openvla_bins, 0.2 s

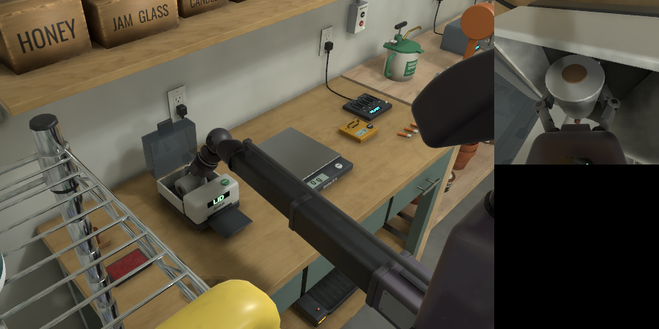R -171 62 1340, -48 65 58, 62 73 -30, 59. Camera 928, -1 -79 -62

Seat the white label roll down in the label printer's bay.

129 129 128 128 128 128 254
